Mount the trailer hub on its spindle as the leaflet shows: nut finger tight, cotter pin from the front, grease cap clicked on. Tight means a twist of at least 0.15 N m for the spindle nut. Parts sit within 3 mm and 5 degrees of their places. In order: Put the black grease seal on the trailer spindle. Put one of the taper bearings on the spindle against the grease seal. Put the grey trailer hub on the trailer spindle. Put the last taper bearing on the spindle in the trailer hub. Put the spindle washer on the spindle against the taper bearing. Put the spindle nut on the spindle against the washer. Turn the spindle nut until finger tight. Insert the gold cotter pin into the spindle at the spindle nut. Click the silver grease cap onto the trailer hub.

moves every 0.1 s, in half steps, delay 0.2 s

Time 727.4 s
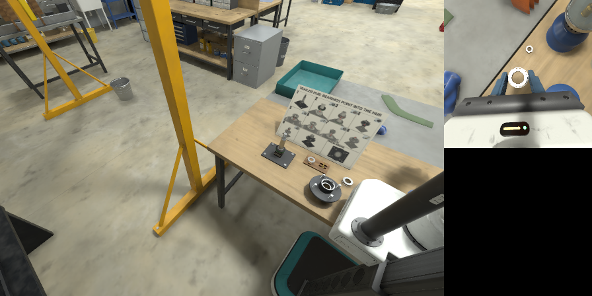C549 R745653375551586506511500401044e686527327

R413438529500474500500
R411442529499474502500
R407448528499474502500
R402452528500472500500
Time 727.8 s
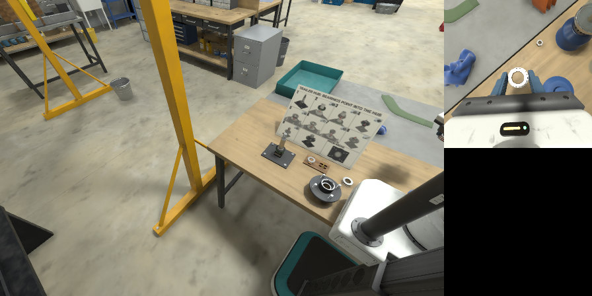C549 R727640381550585515530500405044e673521315

R401456528500472500500
R399462527499472502500
R395468526499472502500
R393472524499472502500
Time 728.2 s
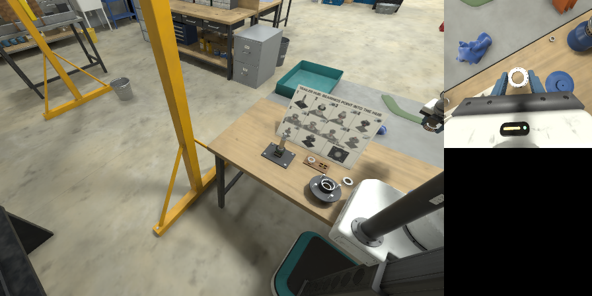C549 R706631386546585525548500413044e665519305

R392478523499472502500
R390484523499472502500
R390490523499472502500
R388496520500472500500
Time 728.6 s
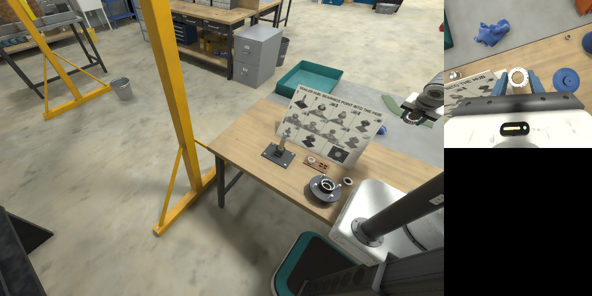C549 R683626391539586533565499424044e662518299

R387500518502472501500
R386504520501474502500
R387508518499474502500
R387512518499474502500
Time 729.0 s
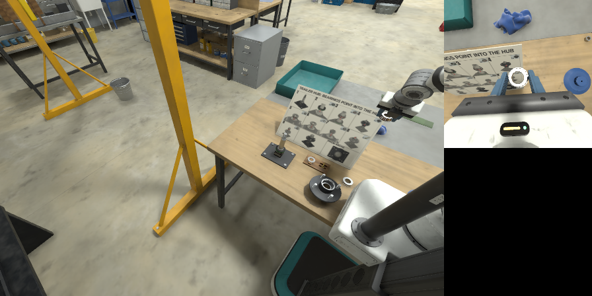C549 R660626394532585541579500438044e659518300

R387514516499474502500
R387514516499474502500
R385514515499474502500
R385514515499474502500
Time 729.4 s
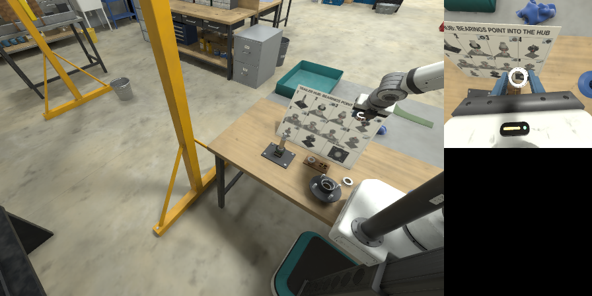C549 R636628397524586546589499454044e654519307

R385514515499474502500
R387514516500474500500
R387514516500472500500
R385514515499472502500
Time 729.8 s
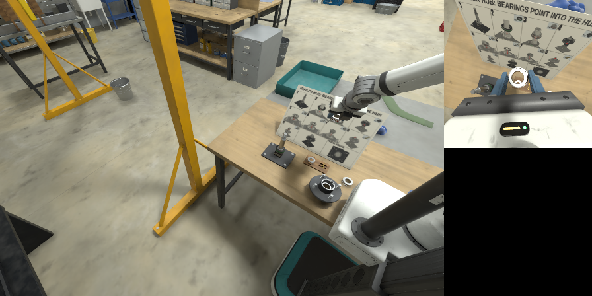C549 R613631400515586549596499472044e645522314

R386518513499472502500
R388524514501470502500
R394536514501472502500
R401550511500476500500
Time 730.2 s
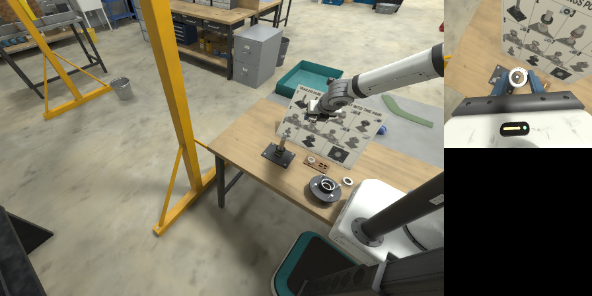C549 R589634403504586551600500492044e635526320

R423566509500484500500
R448576506499492502500
R476564504
R491542502
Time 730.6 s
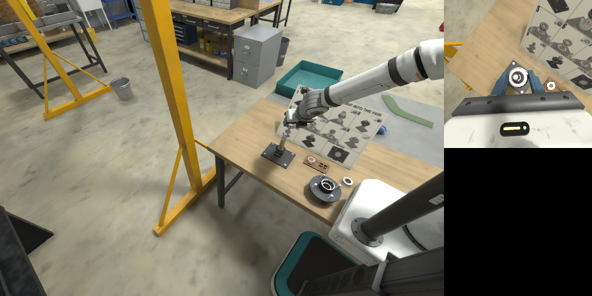C549 R573647405498586551600500504044e623533328

R498520499
hold
hold
hold
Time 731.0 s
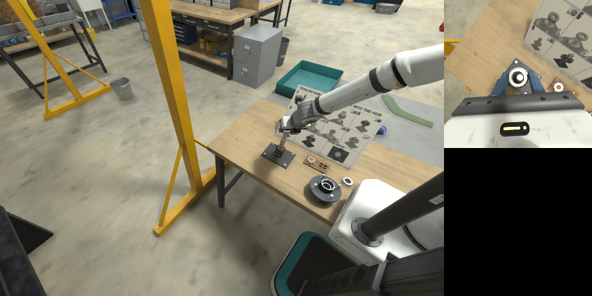C549 R572653405498586551600500504044e620536331

hold
R504512501
R508526502
R506542502
R502552501
R501548498
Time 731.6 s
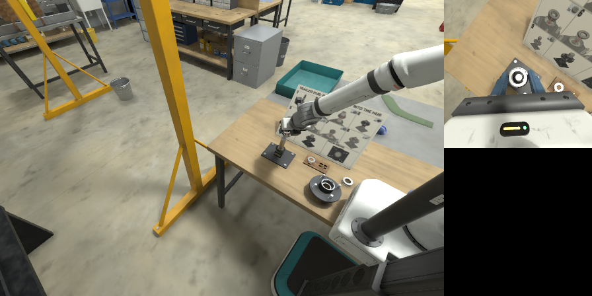C549 R573657405498586551600500504044e618538333

R501536498
R501528498
R501532498
R500546500
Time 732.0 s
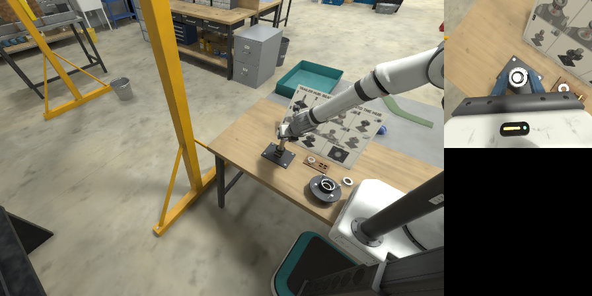C549 R573666405497586551600500504044e614542337

R501556498
R501556498
R502548499
R502532499
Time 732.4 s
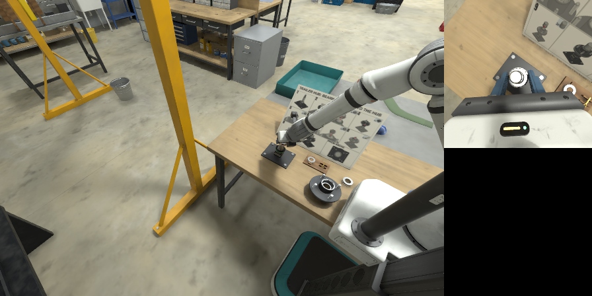C549 R573674405498586551600500504044e611547340

R502518499
R502508499
hold
hold
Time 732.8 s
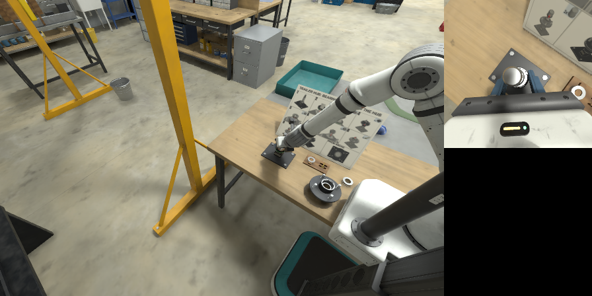C549 R573682405497586552600501504044e608552343

R500500500500500500500
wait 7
R500500500500500500514
R500500500500500500512
hold
hold
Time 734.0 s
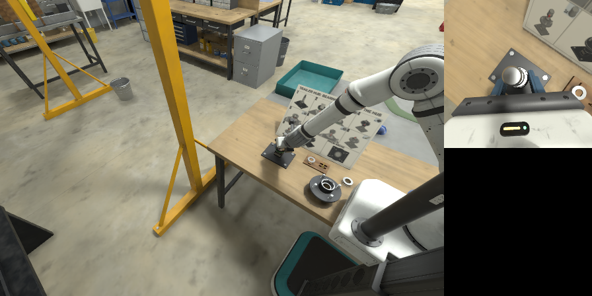C549 R573682405497585552600500504044e608552343

hold
hold
R502490492498504499500
R505478481498508499500
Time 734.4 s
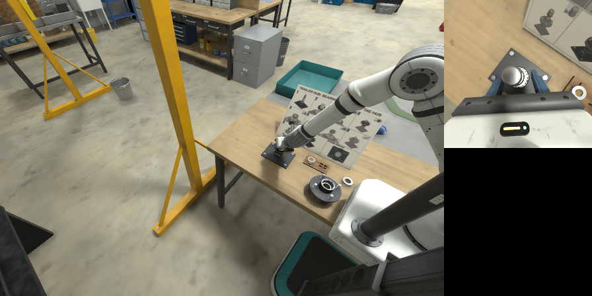C549 R573682405497585552600500504056e608552343

R512458466498518499500
R521442454496526499500
R536434448494532500500
R552436448494536500517
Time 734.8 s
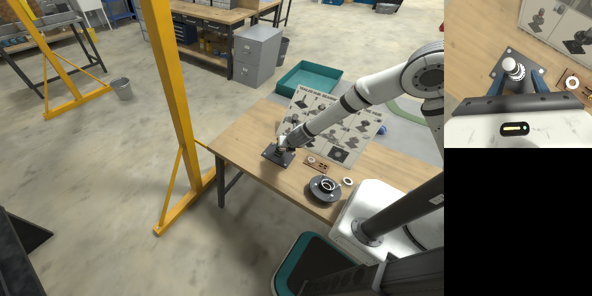C549 R575674399504586550600500492056e610545337

R570446451496536501500
R583454455496536501500
R593462464494536500500
R598468472494536500500
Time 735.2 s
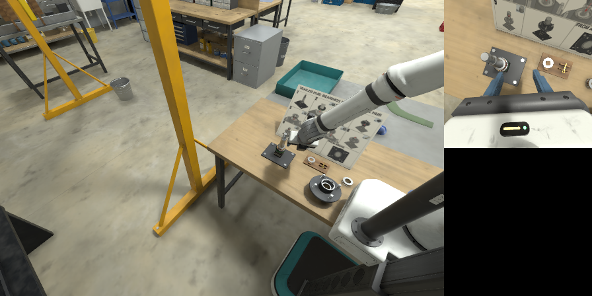C549 R586664390513588546596501471068e617537330

R598472478496534501500
R596470486496534501500
R596464498496532501500
R593460510498530501500
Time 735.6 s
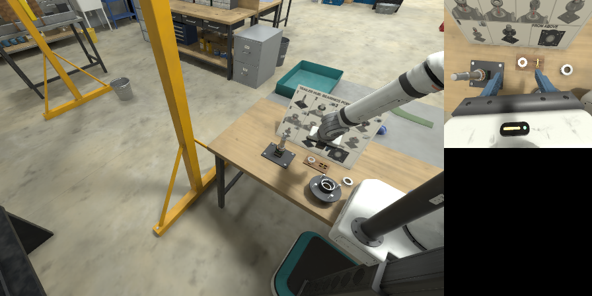C549 R609656383524590537584500445073e632528323

R587466516498530501500
R573478521498530501500
R551496517498518501500
R529512508498506499500
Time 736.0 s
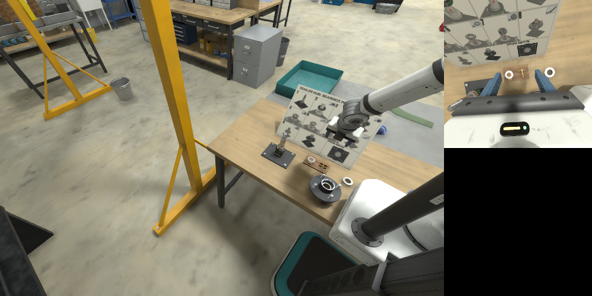C549 R627649386529591529570500428073e642524321

R512512501
hold
hold
hold
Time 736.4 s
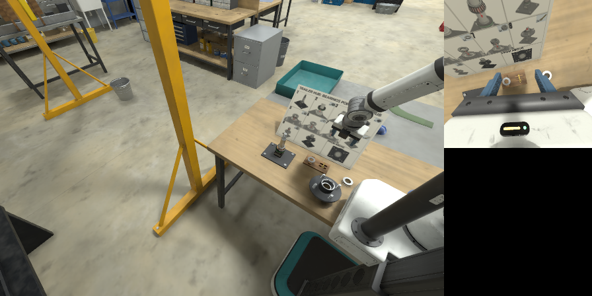C549 R630651387530591527568500427073e643525323

B498500500
B491500500
B482500500
B473500500
B465500500
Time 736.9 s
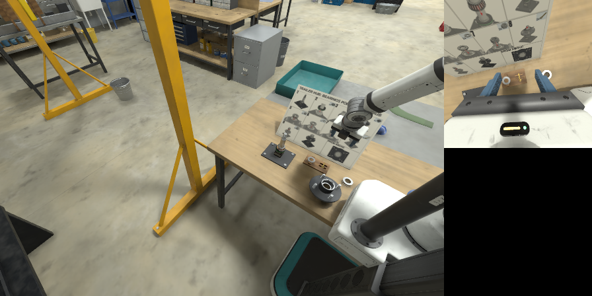C549 R628651385530592527568500427073e640525320

B459500500
B454500500
B451500500
B450500500
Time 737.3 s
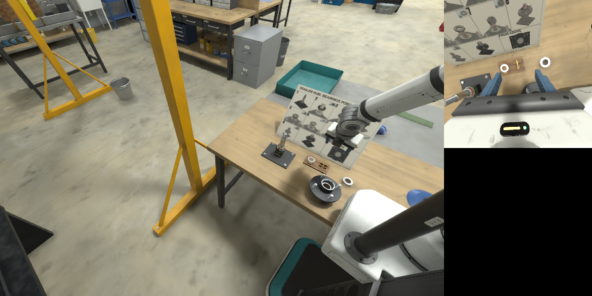C549 R616651373530591527568500427073e628525308

B451500500
B455500500
B460500500
B467500500
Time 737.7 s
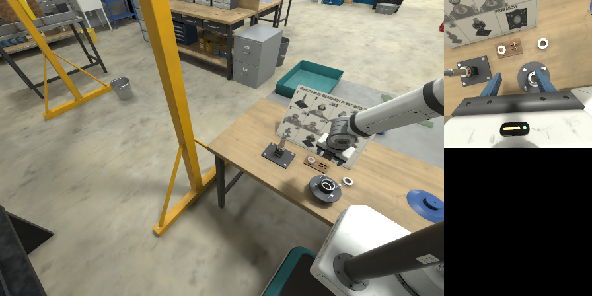C549 R604651359530591527568500427073e618525296

B476500500
B486500500
hold
hold
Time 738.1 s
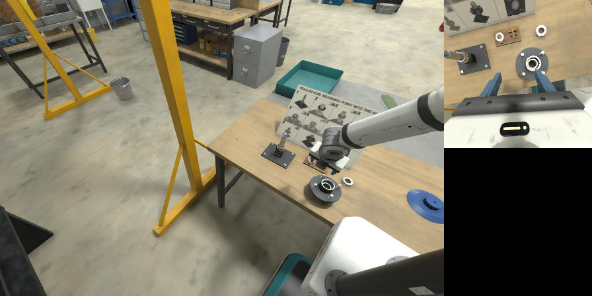C549 R595651350530591527568500427073e607525286

hold
hold
hold
hold
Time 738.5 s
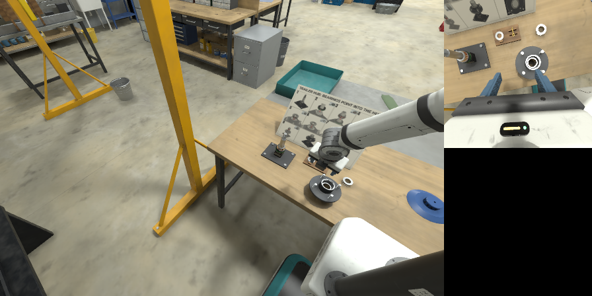C549 R595651350530591527568500427073e607525285

R509506498
R518516497500498500500
R533530493
R546544490499496502500
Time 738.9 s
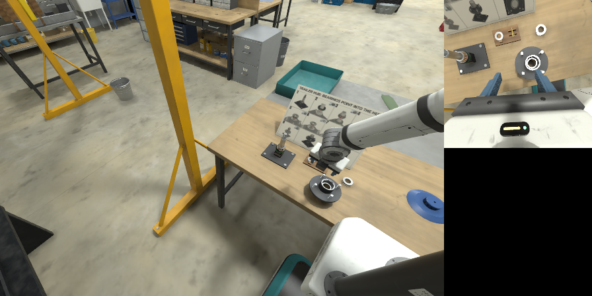C549 R597653350530591527568500427073e607525286

R555554489499496502500
R556556487498496501500
R541552489498496501500
R525542493
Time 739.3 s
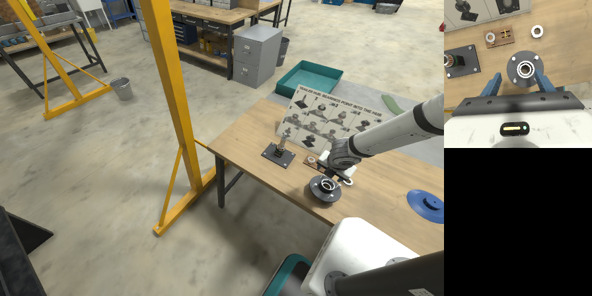C549 R607663348528592527570500429073e609527293

R512530495
R504520499
R500510500
R500504500
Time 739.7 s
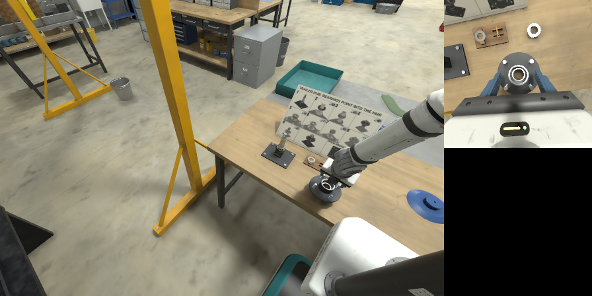C549 R611670347528592527571500430073e608530299

hold
hold
hold
R502510501
R502524501
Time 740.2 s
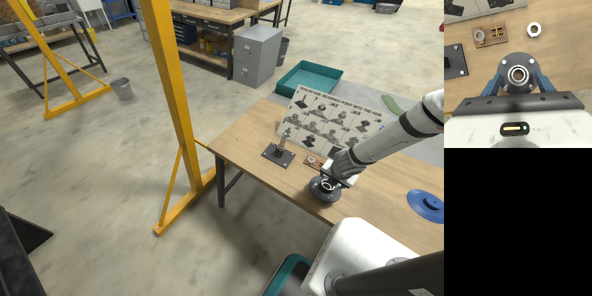C549 R611671347528592527571500429073e608531300

R502538501
R500544500
R500538500
R500526500
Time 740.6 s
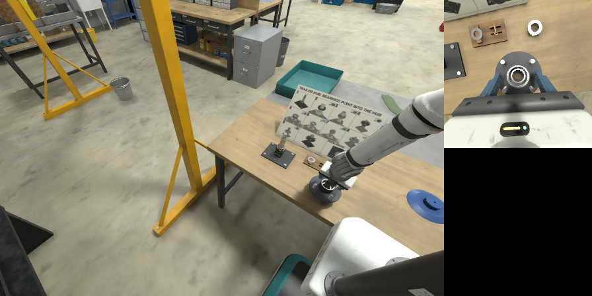C549 R611677347528592527571500429073e605535306

R500512500
hold
hold
hold
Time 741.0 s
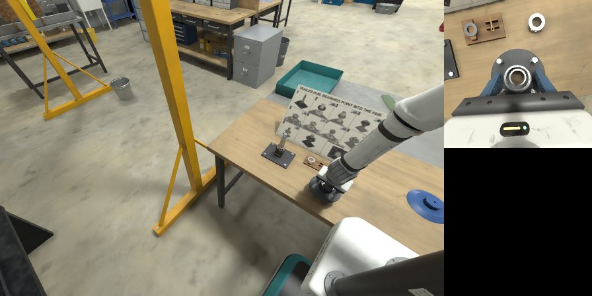C549 R611681347528592528571500429073e604538310

hold
R500500500500500500460
R500500500500500500460
R500500500500500500460
R500500500500500500460
R501500498500500500460
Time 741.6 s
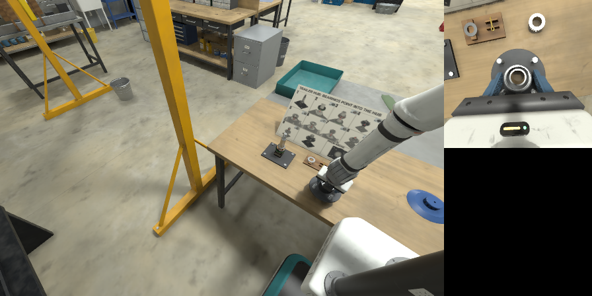C549 R611681347527592528571500430059e604538310

R501500498500500500490
R500494500500500500490
R497482503500500500490
R489460518
R476436539502498501500
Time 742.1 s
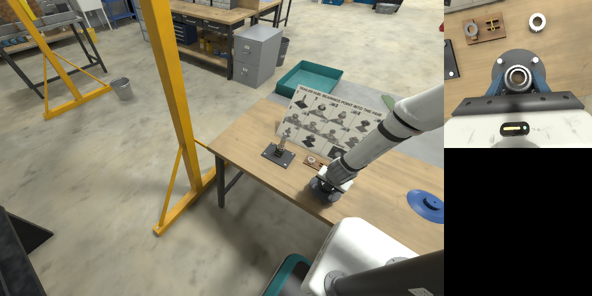C549 R611681348527592527571500430059e604538309

R464414552502494501500
R457412563504492499500
R454418568504494499500
R453426572502494499500
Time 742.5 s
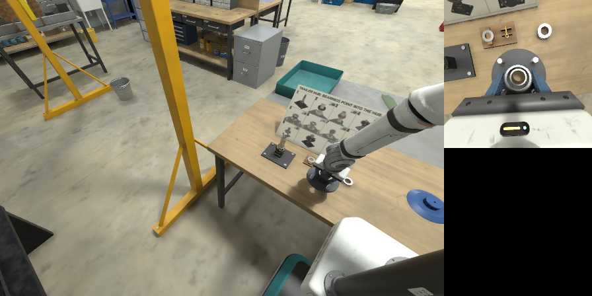C549 R605668357527592527573499432059e606532301

R453428572502494501500
R453428570504494501500
R453428570504494501500
R453430570502494501500
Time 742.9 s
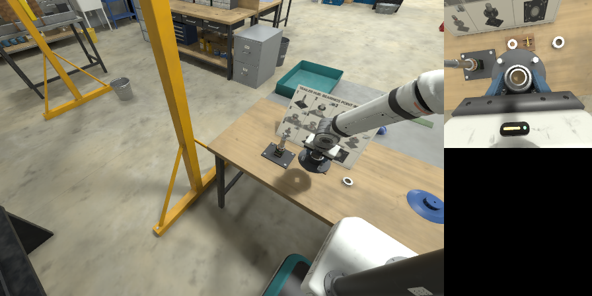C549 R595655372525592529576499435059e606531299

R455430570502494499500
R455430570502494499500
R453432570504494501500
R453436572504494501500
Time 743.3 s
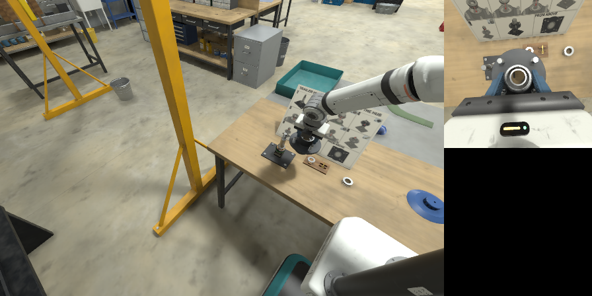C549 R585642387525592529578499438059e603533302

R455450570502494499500
R460472561
R470492541502498501500
R484504518
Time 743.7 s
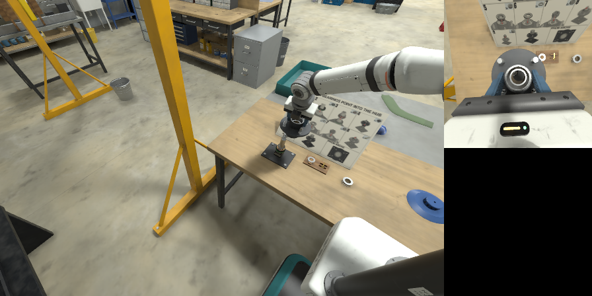C549 R576634402524592530581499441059e599539309

R498502501
hold
hold
hold
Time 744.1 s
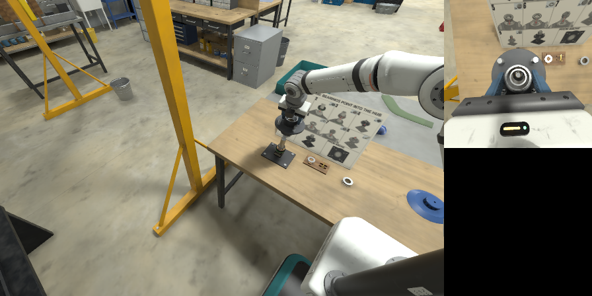C549 R574637405523592531581499441059e598542312

R499488496
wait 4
R499486496
R500484494
hold
R500486494
hold
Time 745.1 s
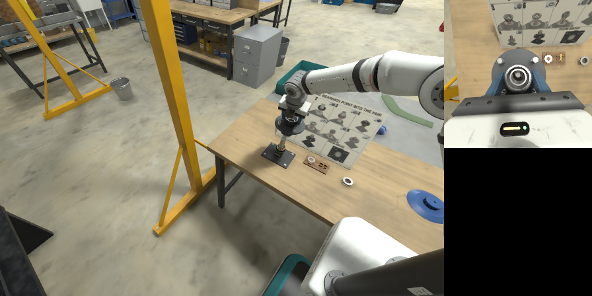C549 R574637404523592531581500441059e598541312

hold
R495498496
R491514495
R493536496
R497552495
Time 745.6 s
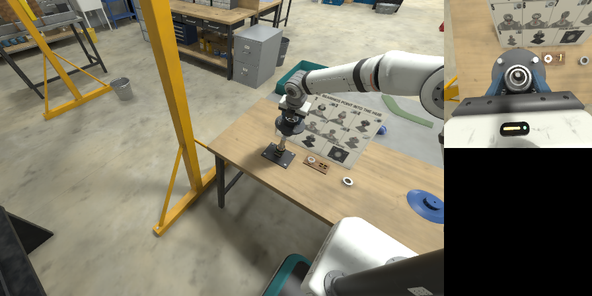C549 R574638404523592531581500441059e597542313

R502562494
R502564494
R499558496
R500548494
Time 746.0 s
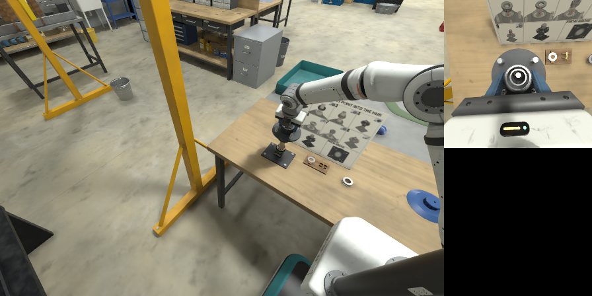C549 R573652404523592531581500441059e594548318

R500530494
R499514496
hold
R499490496
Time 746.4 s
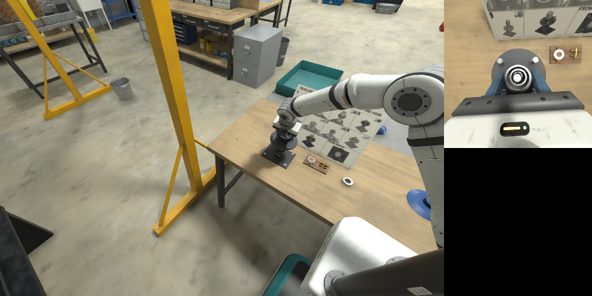C549 R573664404523592531581500441059e592552321

hold
hold
hold
R501494498
R501500498
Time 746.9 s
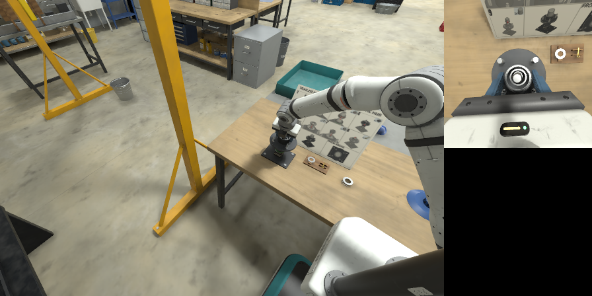C549 R573664404523592531581500441059e592552321

R501502498
R501502498
R499500496
R499498496
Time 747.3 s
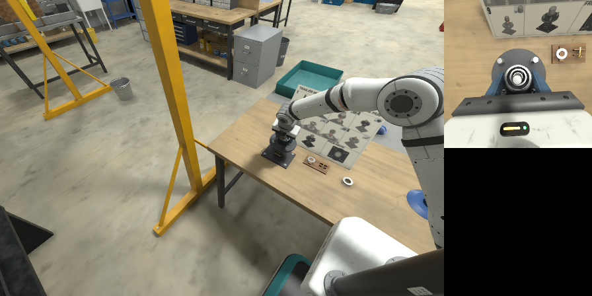C549 R573667405523592531581500441059e592554323

R499494496
hold
hold
R501500498500500500514
R501500498500500500511
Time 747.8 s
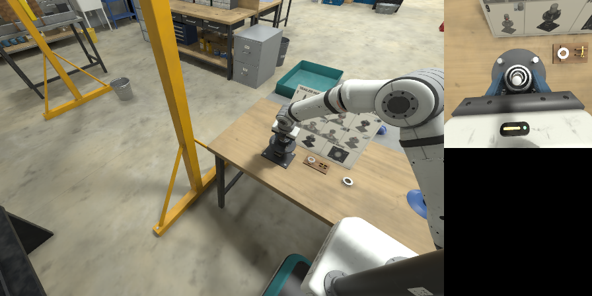C549 R573669405523592531581500441059e592554323

hold
hold
hold
hold
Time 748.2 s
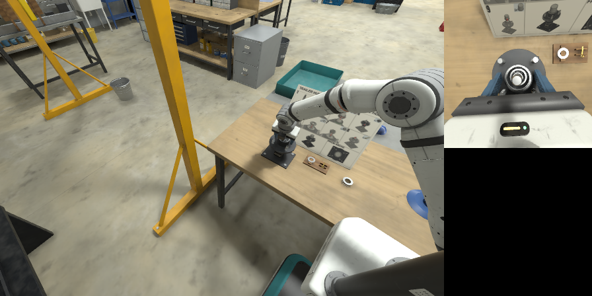C549 R573668405523592531581500441070e592555323

hold
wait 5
R499500502
hold
hold
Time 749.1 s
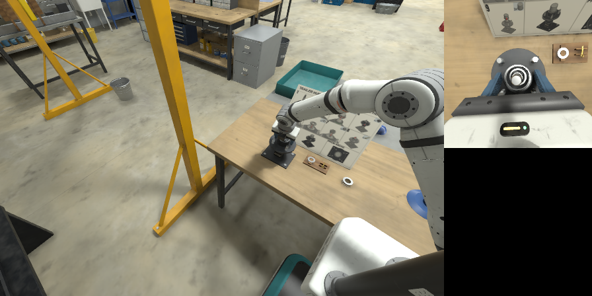C549 R573669404523592531581500441070e592555323

hold
R501486498
R499468498500502500500
R497438495502506501500
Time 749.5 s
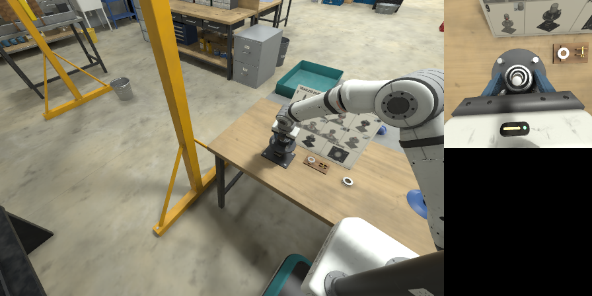C549 R573668405523592531581500441070e592554323

R496414493502508501500
R504400487500510500500
R516400480498514499500
R540422468498516499500
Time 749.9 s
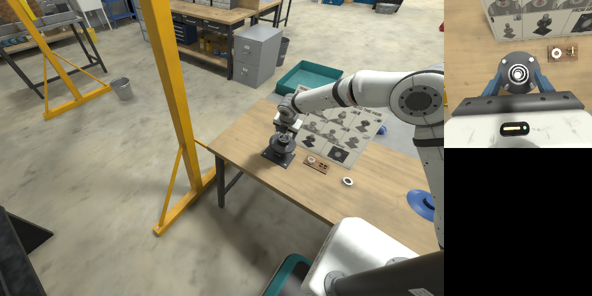C549 R573652403524592531578501437070e594547316

R565450456500518500488
R581490450500516500500
R585522449500514500500
R584546453498512499500
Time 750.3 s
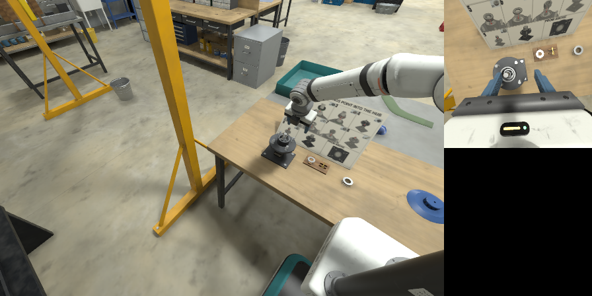C549 R585641394527592527570501428065e602537308

R583552455498510499500
R582554455501510498500
R582554455501510498500
R581554457500510500500
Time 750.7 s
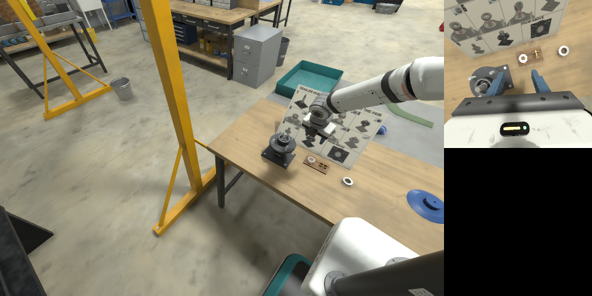C549 R603651385530592525564500423058e608534306

R581554457498510499500
R581554457498510499500
R582556455500510500500
R580556454500510500500
